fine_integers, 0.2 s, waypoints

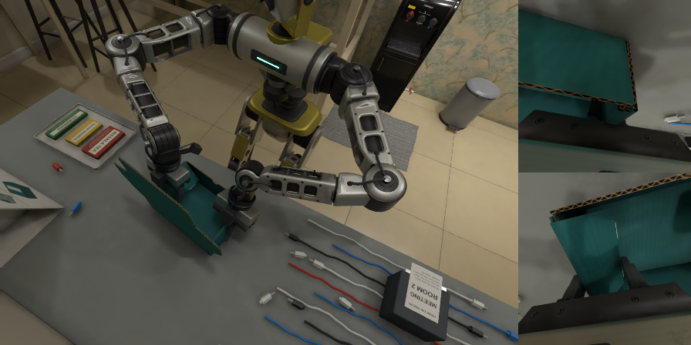R 486 -55 894, 13 -2 -99, 3 100 -1, 57. L 489 146 870, 48 -1 -88, 3 100 0, 10. Base. Camera 684 328 1579, -49 -26 -83, -57 82 8
48584,-5470,89402,496,30065,-194,5671,48924,14620,87030,363,26434,-88,954,0,0,0

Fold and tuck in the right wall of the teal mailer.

48432,-6319,87834,461,27246,-143,4648,48976,14751,84532,388,26353,-29,853,1,-4,3
